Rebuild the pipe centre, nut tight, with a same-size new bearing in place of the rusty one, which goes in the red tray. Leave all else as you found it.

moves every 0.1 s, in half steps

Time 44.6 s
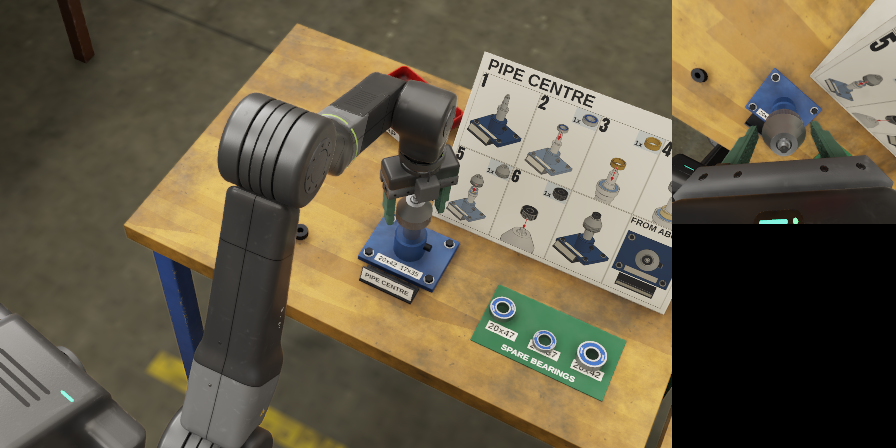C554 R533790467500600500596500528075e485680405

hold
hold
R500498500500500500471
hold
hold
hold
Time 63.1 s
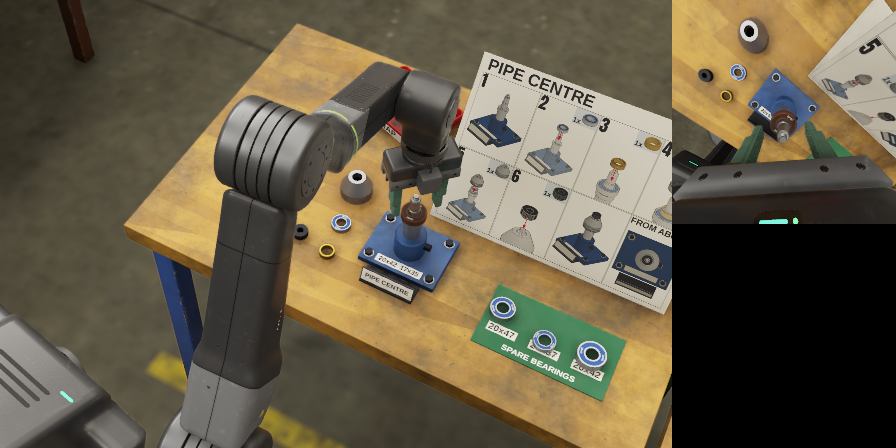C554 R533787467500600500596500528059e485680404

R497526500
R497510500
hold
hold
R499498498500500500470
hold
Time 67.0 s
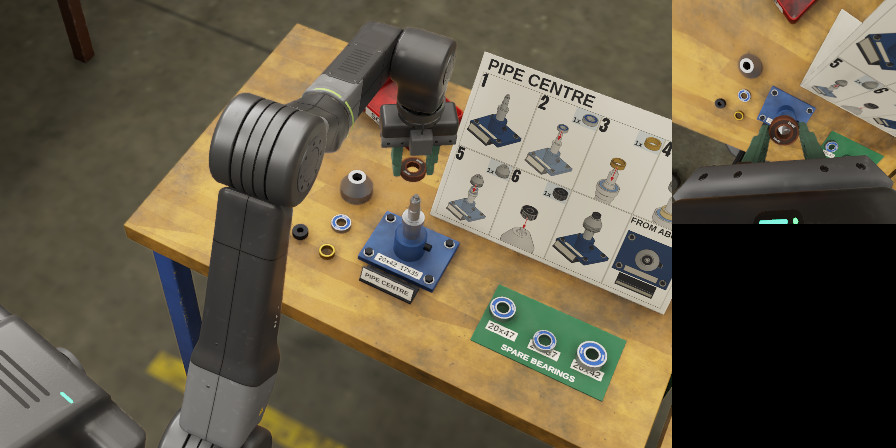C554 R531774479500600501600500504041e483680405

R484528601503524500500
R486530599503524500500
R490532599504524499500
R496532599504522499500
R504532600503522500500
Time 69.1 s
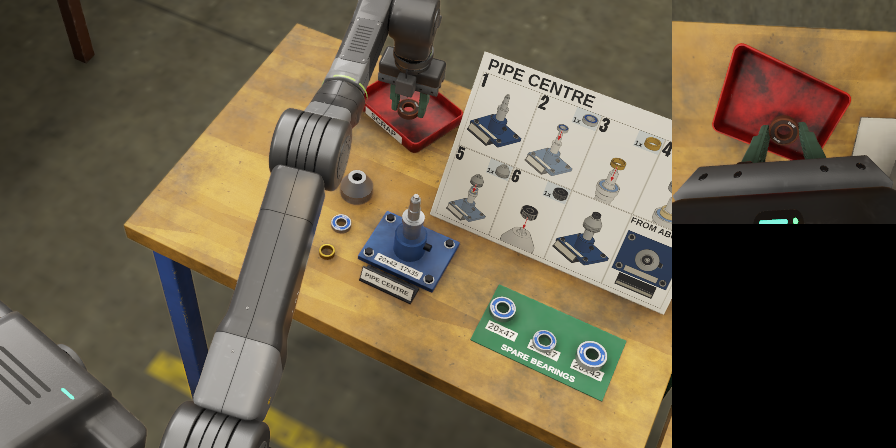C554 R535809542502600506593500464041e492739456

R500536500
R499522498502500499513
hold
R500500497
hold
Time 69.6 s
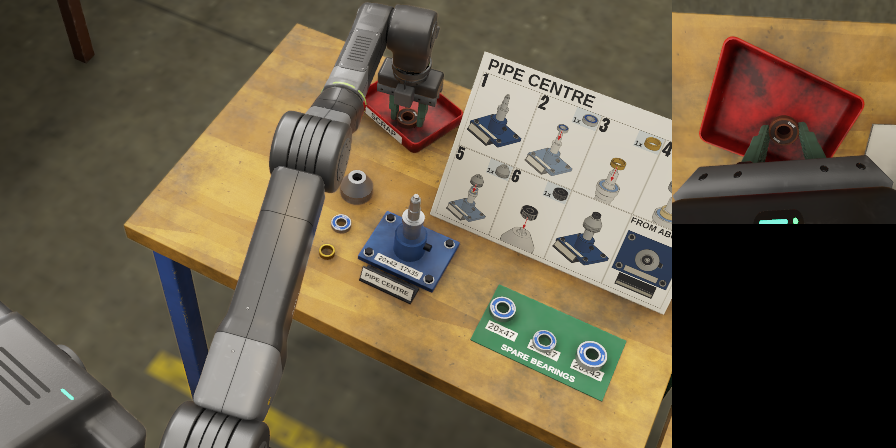C554 R535815542503600507593500464047e492740457

hold
hold
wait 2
R500488497
R500478497500500500512
R499460498500498500500
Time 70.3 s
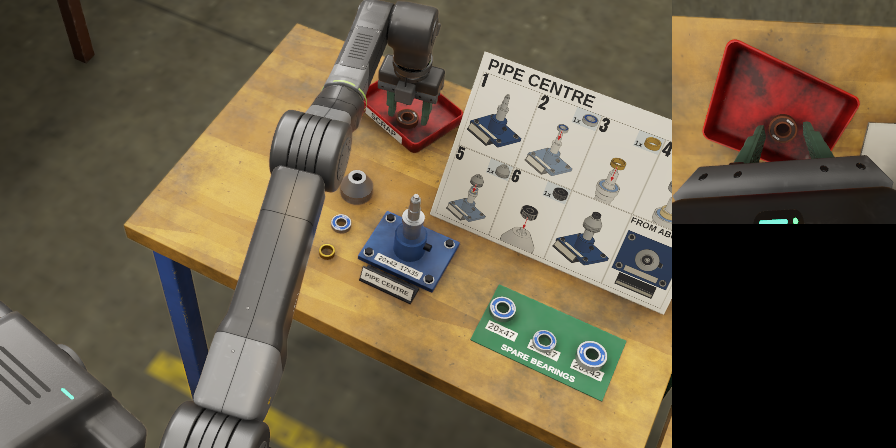C554 R536812542503600507593500464054e492740457

R499442496500496500500
R496422483500494500500
R495410465500492500500
R491410445500490500500
R489422429498490501500
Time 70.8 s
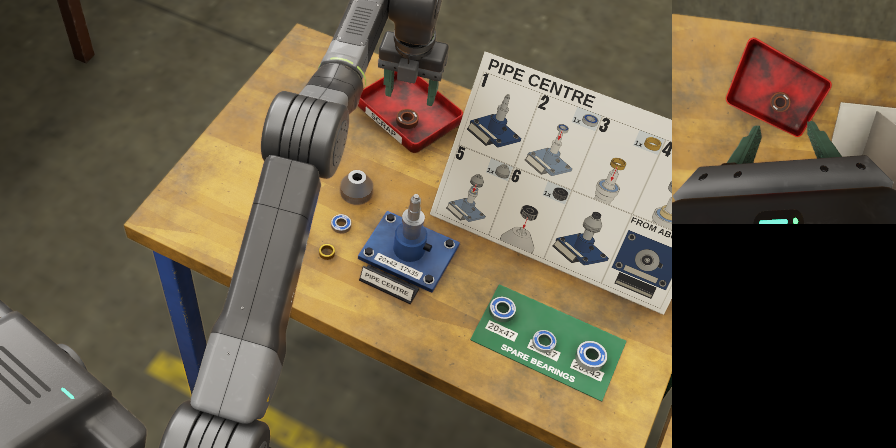C554 R534791534503600507596500471066e490724450

R484434417497488500500
R483442410497488500500
R482448406497486500500
R484454405497486500500
R485458403497484500500
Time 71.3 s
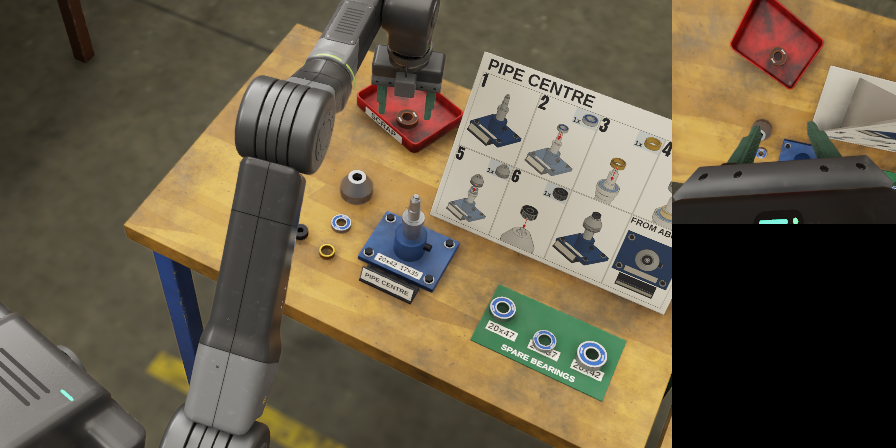C554 R530777509502600505599499484066e486697430

R486462401497484500500
R489464398497484500500
R493468397497484500500
R500474396496484501500
R508480396496484501500
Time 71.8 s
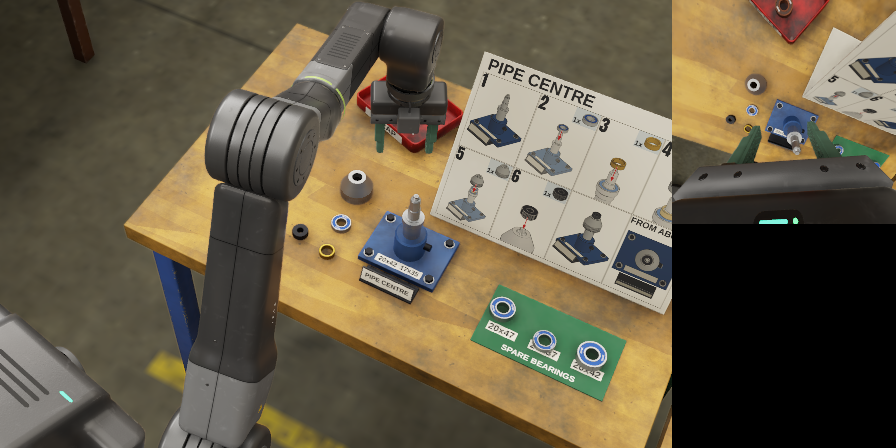C554 R528769482502600504600498499066e481681407

R516486396498484501500
R527494398498484501500
R541506405497484500500
R553518413497484500500
R564530424497486500500
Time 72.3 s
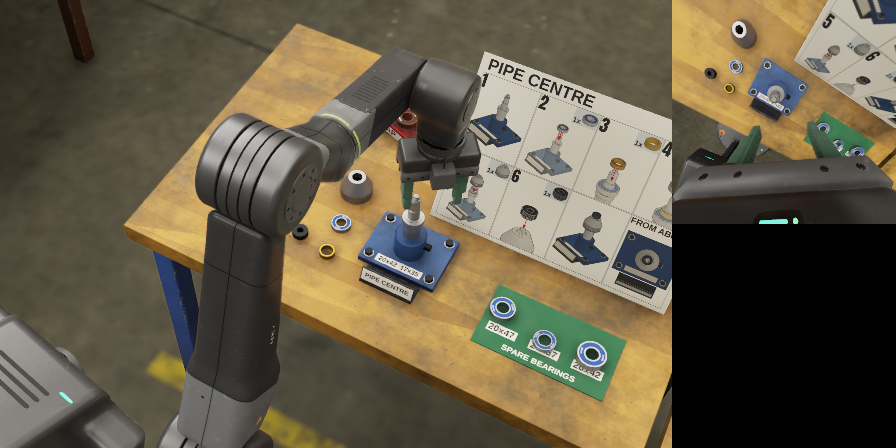C554 R539771456500600503599499515066e481674392

R572538436497488500500
R576546448497488500500
R577552455497488500500
R574560458497490500500
R569566461499492498500
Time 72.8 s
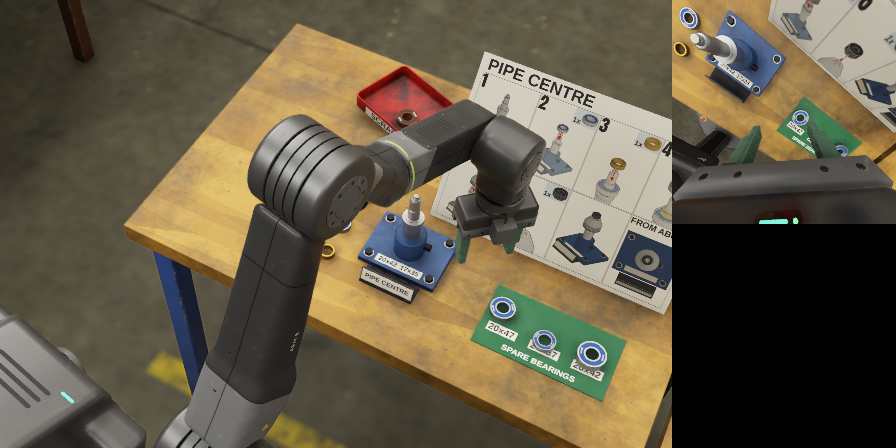C554 R560785443499600501597500525066e494679395

R559576467499494498500
R548582474499496498500
R530580483
R514566489500498500500
R503540495
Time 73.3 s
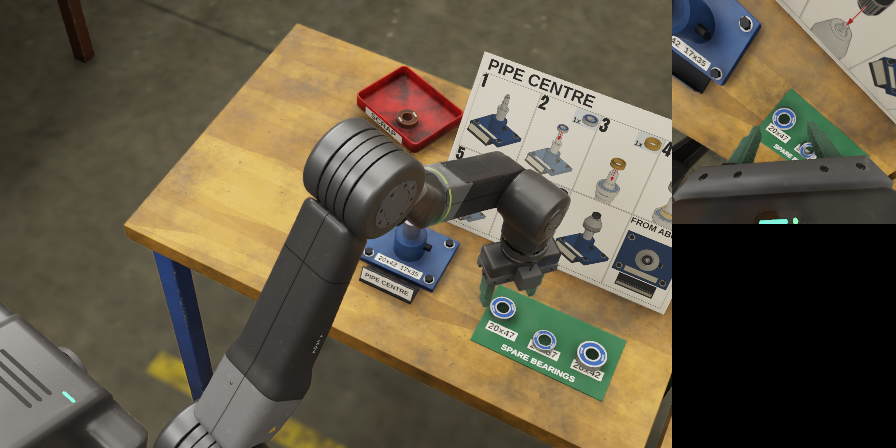C554 R569806438499600500596501528066e508687402

R502518499
hold
R497500500
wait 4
R497498500
R496498501
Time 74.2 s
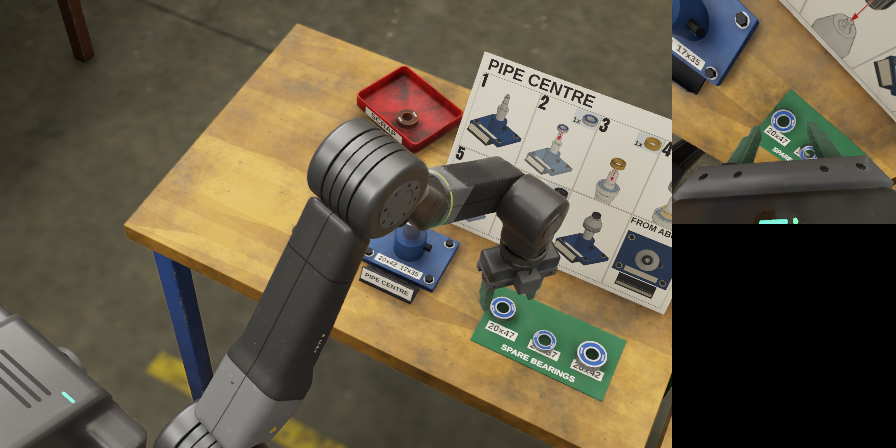C554 R570807438500600500596500528066e509688403

hold
hold
hold
R497520500502500499491
R496540501
R494540499
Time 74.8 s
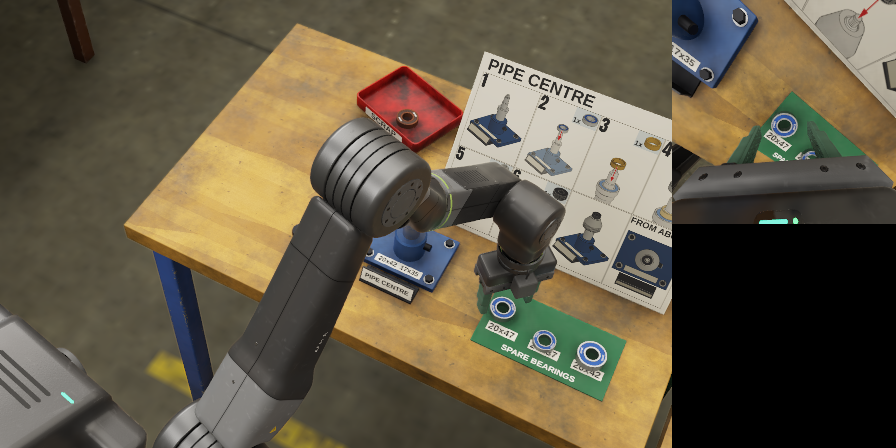C554 R569810438500600501596500528066e510690404

R496530498
R499516498
hold
hold
R497498500500500500460
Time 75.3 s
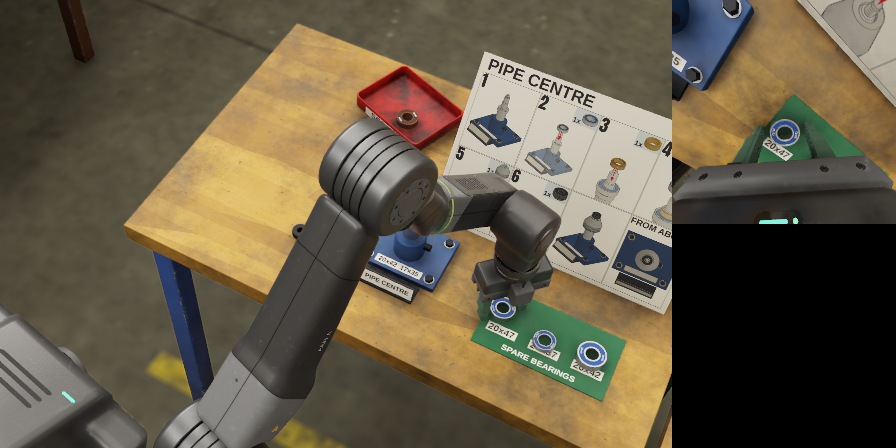C554 R569816438500600501596500528057e512691406

R497498500500500500460
R497498500499500498490
R499498498499500498490
R499498498500500500490
hold
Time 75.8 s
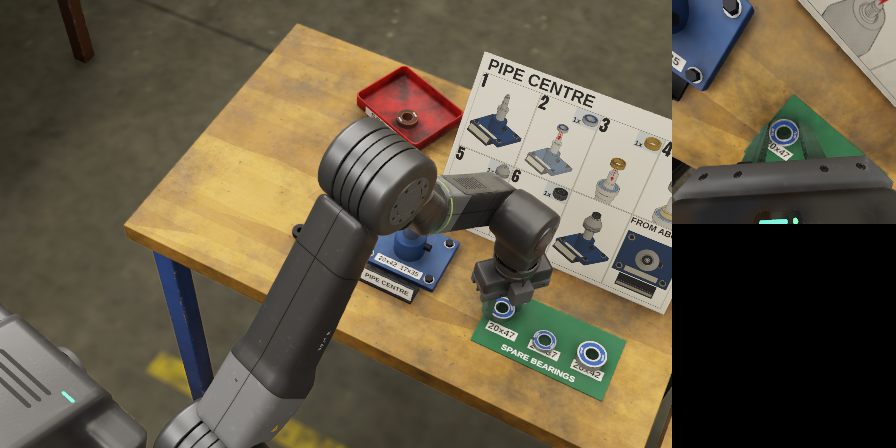C554 R569816438500600500596500528041e512691406

R497498500
hold
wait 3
R499468498
R497438500
R493412504
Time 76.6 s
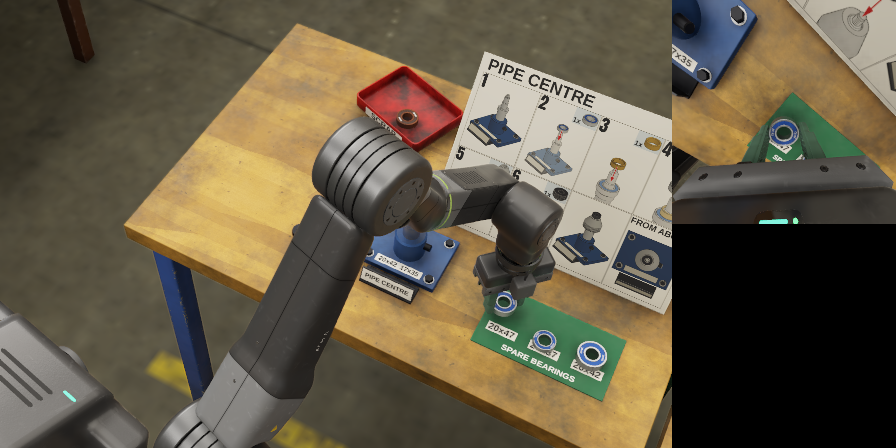C554 R569811438500600500596500528041e509689404

R485400510
R471398521
R458406531
R443420541
R434432549
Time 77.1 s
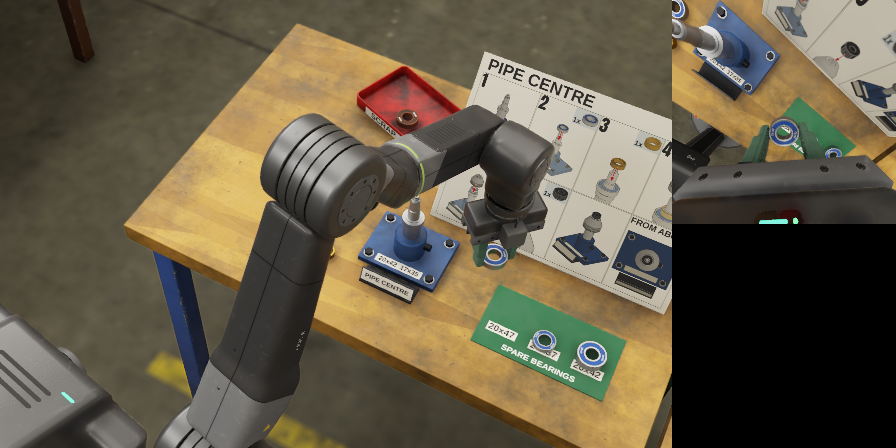C554 R560784445500600500596500528041e495680397

R426446555
R420456560
R418466564
R420476563
R432494550
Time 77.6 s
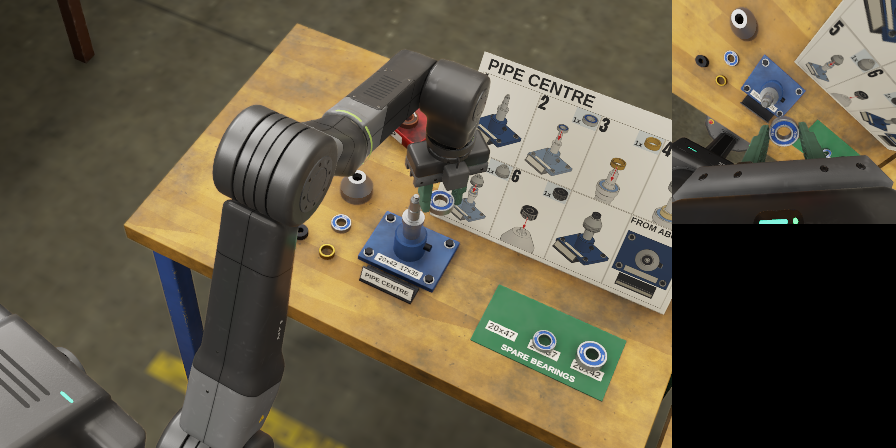C554 R539773462501600500596499528041e484677398

R451508535
R474514519
R491510505
R499506498
hold
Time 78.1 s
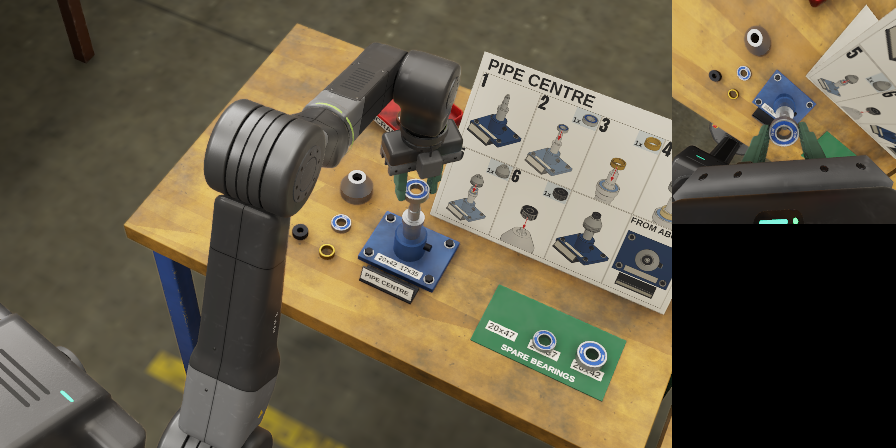C554 R532776467500600500596500528041e482677400

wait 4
R500498497
hold
R500498497
hold
hold
R499508498
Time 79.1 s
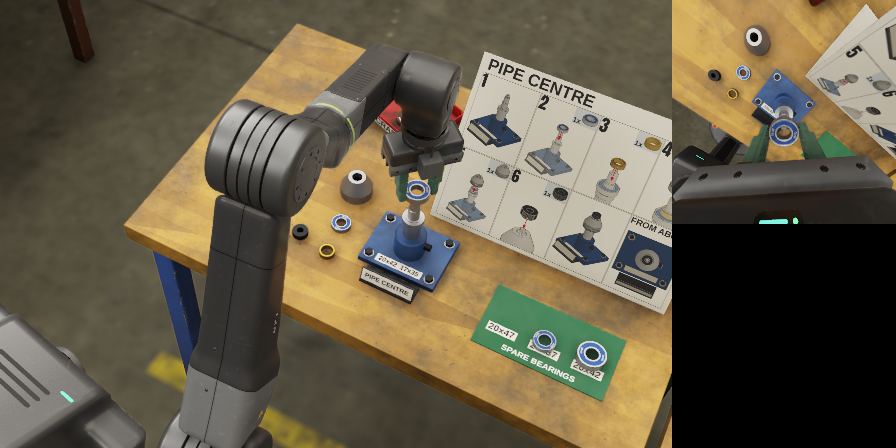C554 R533776467500600500596500528041e482678400

R499520498
R499528498
R499530498
R499528498
R499526498
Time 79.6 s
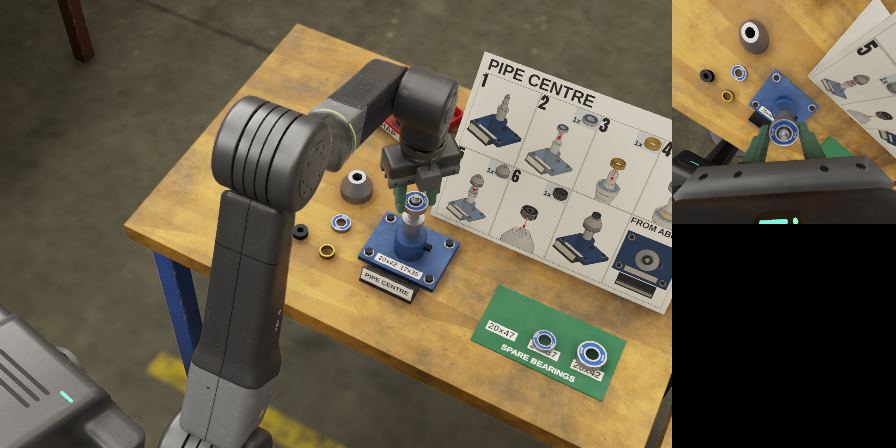C554 R533784467500600500596500528041e484679403

R499522498
R499518498
R499516496
R499516496
R500522497
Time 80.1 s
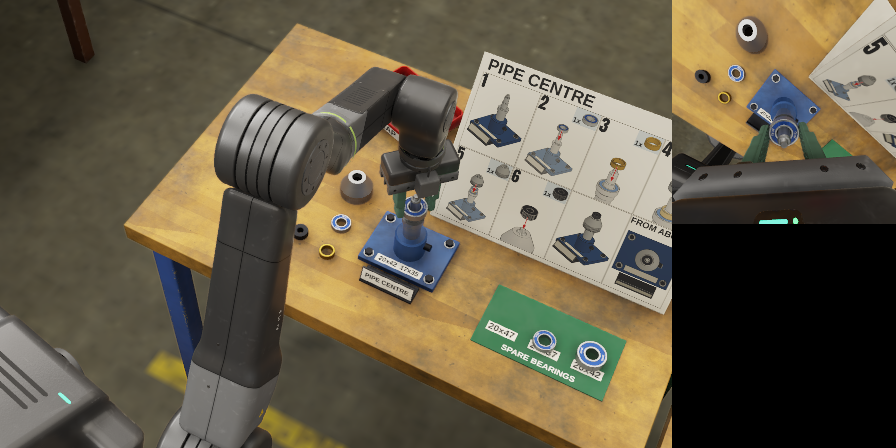C554 R533787467501600501596499528041e484680405

R499528498
R497532497
R499530496
R500524497
hold
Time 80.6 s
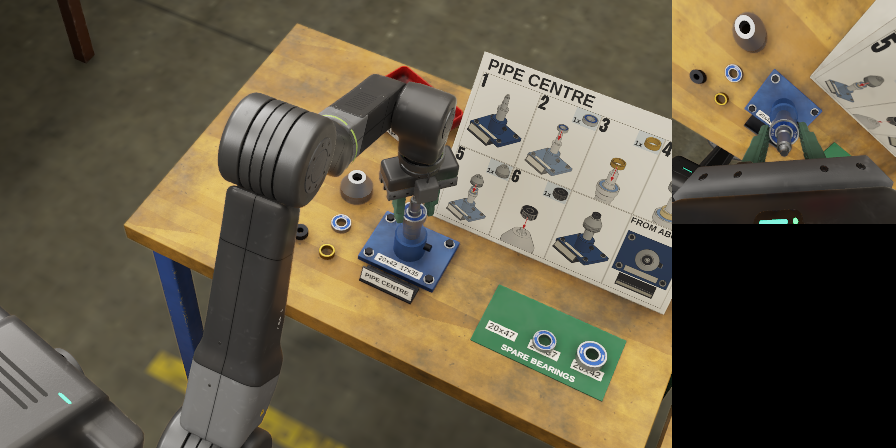C554 R533791467500600501596499528041e485681406

hold
hold
R497518497498500501500
R497520497
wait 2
R500510497
R500500497500500500515
R499498496
hold
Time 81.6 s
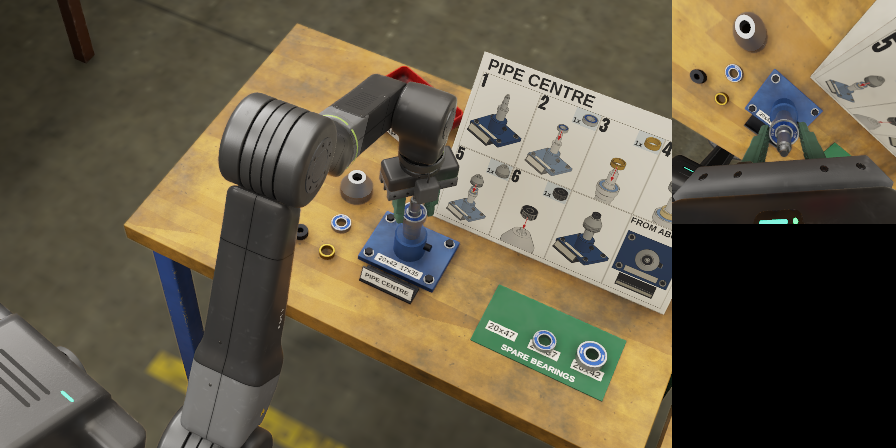C554 R533791467500600501596500528041e485681406

hold
hold
hold
R500482500
R500462500500500500495
R499440498
